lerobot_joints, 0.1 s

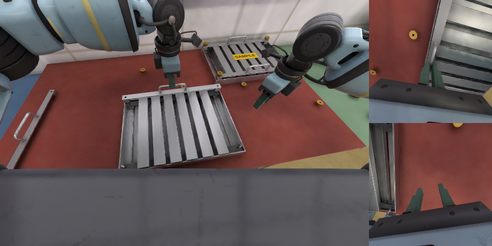R joints 111 56 -77 112 89 -97 20, 473 -277 77, 0 1 -100, 58 -82 -1, 40. L joints 129 16 -97 85 -81 87 -12, 539 45 102, 2 1 -100, -99 -17 -2, 7. Torso joints 385. Base. Head 0 60. Camera 189 0 420, 50 0 -87, 0 -100 0
{"right_j1.pos": 110.9, "right_j2.pos": 56.3, "right_j3.pos": -77.0, "right_j4.pos": 112.4, "right_j5.pos": 89.0, "right_j6.pos": -97.5, "right_j7.pos": 20.3, "right_grip.pos": 36, "left_j1.pos": 129.3, "left_j2.pos": 16.0, "left_j3.pos": -97.4, "left_j4.pos": 84.8, "left_j5.pos": -80.8, "left_j6.pos": 86.9, "left_j7.pos": -12.3, "left_grip.pos": 7, "t1.pos": 384.7, "forward.pos": 0.0, "left.pos": 0.0, "turn_left.pos": 0.0, "pan.pos": 0.0, "tilt.pos": 60.0}

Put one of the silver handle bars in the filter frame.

{"right_j1.pos": 110.9, "right_j2.pos": 56.3, "right_j3.pos": -76.9, "right_j4.pos": 112.5, "right_j5.pos": 89.0, "right_j6.pos": -97.5, "right_j7.pos": 20.3, "right_grip.pos": 36, "left_j1.pos": 129.1, "left_j2.pos": 16.0, "left_j3.pos": -97.5, "left_j4.pos": 85.0, "left_j5.pos": -81.0, "left_j6.pos": 86.7, "left_j7.pos": -12.1, "left_grip.pos": 0, "t1.pos": 384.8, "forward.pos": 0.0, "left.pos": 0.1, "turn_left.pos": 0.0, "pan.pos": -0.1, "tilt.pos": 60.0}
